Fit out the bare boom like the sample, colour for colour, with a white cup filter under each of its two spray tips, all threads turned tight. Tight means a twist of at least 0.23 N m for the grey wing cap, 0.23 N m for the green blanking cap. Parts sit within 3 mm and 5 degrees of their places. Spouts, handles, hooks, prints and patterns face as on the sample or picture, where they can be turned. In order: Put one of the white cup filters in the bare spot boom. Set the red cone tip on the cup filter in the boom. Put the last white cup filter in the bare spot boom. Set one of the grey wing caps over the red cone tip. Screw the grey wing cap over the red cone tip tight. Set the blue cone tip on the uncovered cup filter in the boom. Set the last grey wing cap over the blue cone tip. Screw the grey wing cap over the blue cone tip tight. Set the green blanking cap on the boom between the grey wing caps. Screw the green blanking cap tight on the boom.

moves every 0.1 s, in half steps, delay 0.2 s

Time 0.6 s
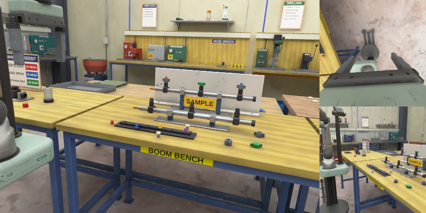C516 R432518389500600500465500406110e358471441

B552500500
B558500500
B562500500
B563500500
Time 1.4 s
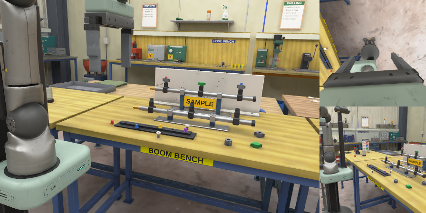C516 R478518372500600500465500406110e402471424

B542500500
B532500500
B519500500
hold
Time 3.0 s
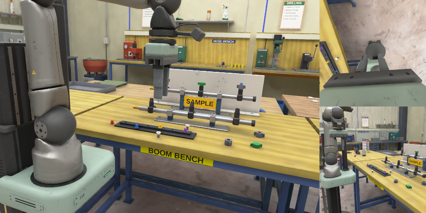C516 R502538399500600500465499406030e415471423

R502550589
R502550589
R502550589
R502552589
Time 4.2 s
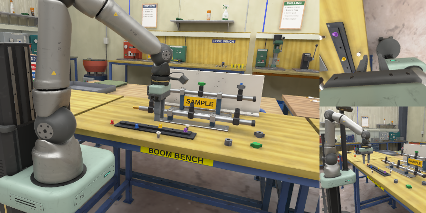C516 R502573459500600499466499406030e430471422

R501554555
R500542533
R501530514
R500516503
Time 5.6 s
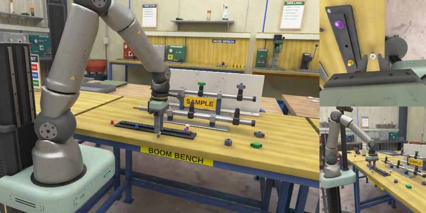C516 R502590474500600500466500406030e452475424

hold
R500500500500500500484
hold
hold
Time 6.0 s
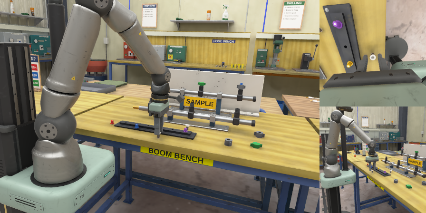C516 R502592474500600500466500406030e453476424

hold
R500496500
R499478501
R497458509500498500500
R494450541
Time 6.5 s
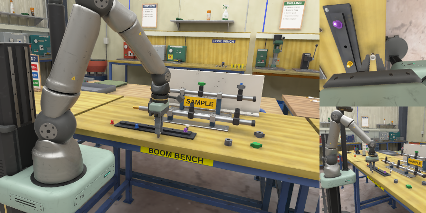C516 R502591474500600500466500406017e453476424

R493452575500498500500
R489456594
R487460597500496500500
R487464600
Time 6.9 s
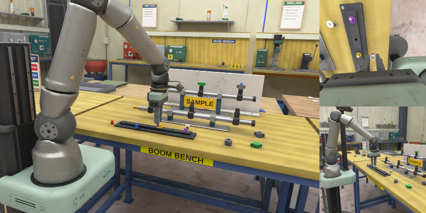C516 R501581483500600500468500405017e450475426

R487464600500498500500
R487464600500498500500
R487464600e541526544
R488464601501496501500
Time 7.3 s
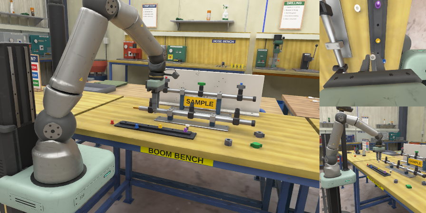C516 R498573505500600499469499405017e457478433

R488464598
R486470591501498499500
R490478578501498499500
R494492557
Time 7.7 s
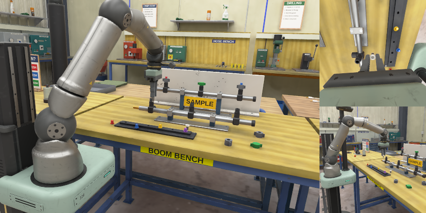C516 R495564528499600500472499404017e465485445

R496506534500498500500
R498506514
hold
hold
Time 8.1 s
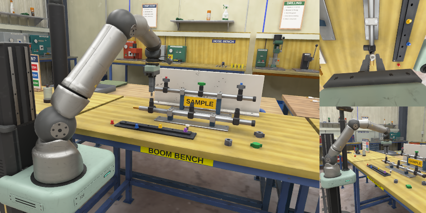C516 R493562541500600499473499404017e468490455

hold
R501512501
R503524500
R501528499
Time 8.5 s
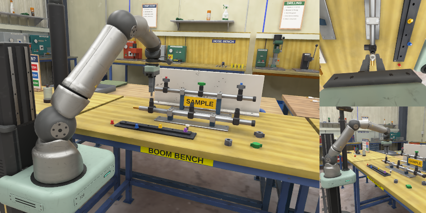C516 R493563541500600500473500404017e468490455

R501526499
R500522500
R500516500
R500508500
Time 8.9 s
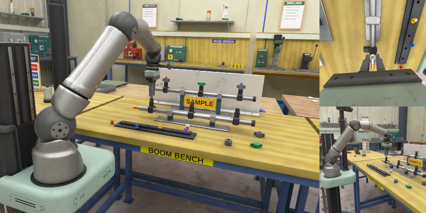C516 R493569541500600500473500404017e469491456

hold
hold
hold
R500500500500500500513
hold
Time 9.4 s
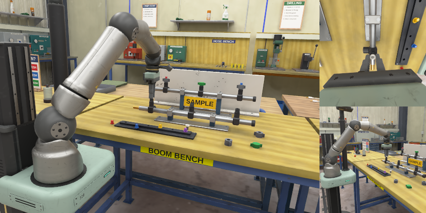C516 R493570541500600500473500404017e470492456

hold
hold
R497490497
R491476495
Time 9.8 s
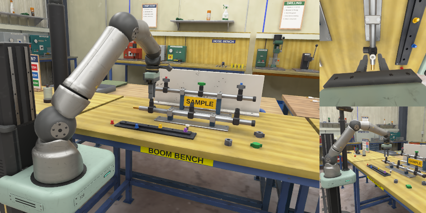C516 R493570541500600500473500404030e469492456

R470480483500498500500
R441502464500496500500
R422520452500496500496
R416528449500496500500
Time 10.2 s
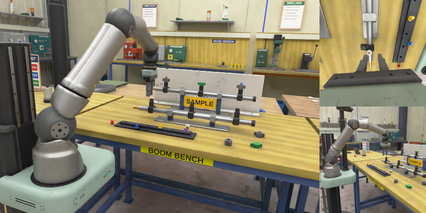C516 R488567538500600500474500403030e467489454

R416532449500496500500e458468463
R415532451500496500500e458472466
R416532449
R416534449499496501500
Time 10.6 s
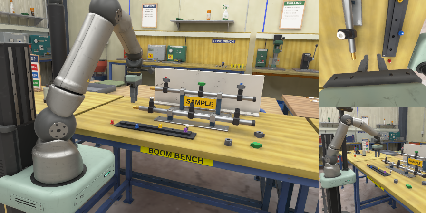C516 R469574527501600500477500403026e457481445

R425538455499494501500
R436542463
R455540475500498500500
R477534487
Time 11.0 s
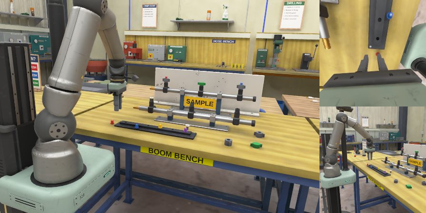C516 R452582516500600500480500402026e447476439

R491524495
R499510499
hold
hold
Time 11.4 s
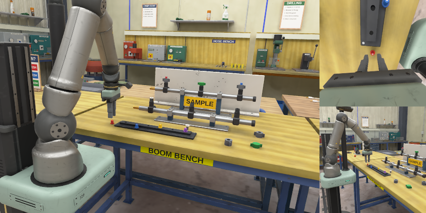C516 R447589513501600500481500402026e446476440

hold
R501516501
R501532501
R501534501
R499526499
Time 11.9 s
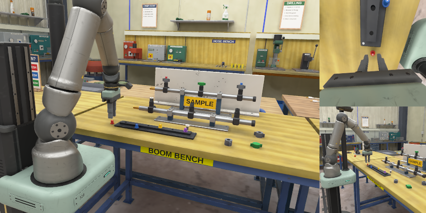C516 R447590513500600500481500402026e447476441

R500514500
R500504500
hold
R500500500501500501483
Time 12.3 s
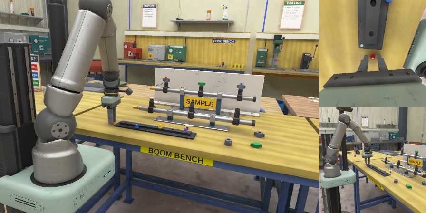C516 R448596513500600500481500402026e450478445

hold
R500500500500500500500
hold
R500496500500500500497
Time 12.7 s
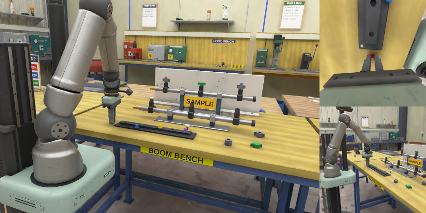C516 R448596513500600500481500402011e450478444

R500478500
R507458504500498500500
R533446520500496500500
R561444537500496500500
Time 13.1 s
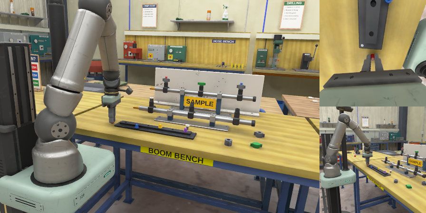C516 R448594513500600500481500402011e449477443

R575448545500496500500
R578452548500496500500
R581454548499496499500
R582454549499494499500e550528522
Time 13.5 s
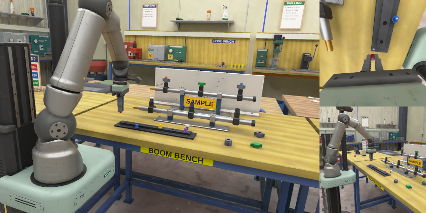C516 R459581520500600500484500401011e451478442

R582454549500494500500
R581456548500496500500
R572462545501496499500
R564472540501496499500
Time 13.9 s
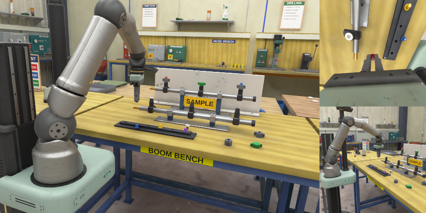C516 R477571532500600500488500401011e462484447

R545486528500496500500
R528500517
R513504507
R504502501
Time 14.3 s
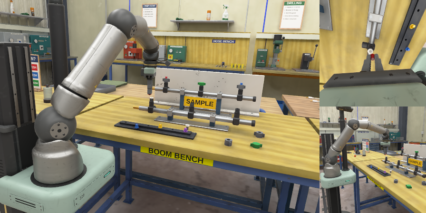C516 R491565540500600500491500400011e469490454

hold
hold
R499508501
R499516501
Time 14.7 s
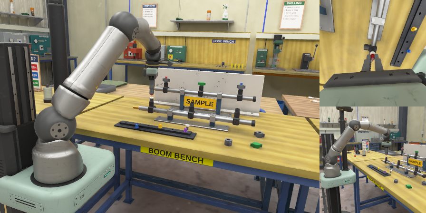C516 R493565541500600500491500400011e470492455

R500518500
R500514500
R500508500
hold
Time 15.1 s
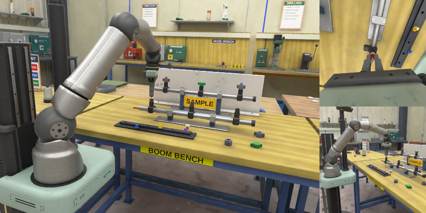C516 R493568541500600500491500400011e470492455

hold
R500500500500500500515
hold
hold
hold
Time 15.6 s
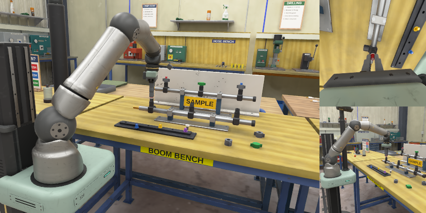C516 R493569541500600500491500400022e470492456

R500498500
R501478499501496499500
R504462496503490497500
R519474479504486496500
R538496465504482496504
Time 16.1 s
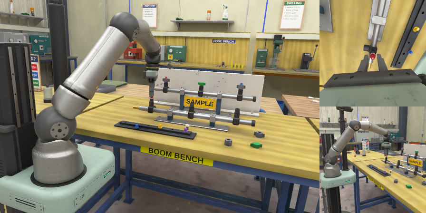C516 R493567541500600500492500400026e470492455

R548510454504476493500
R549518450507468490500e508486450
R557526441507466490500e511488444
R567530434505466488500e508488445
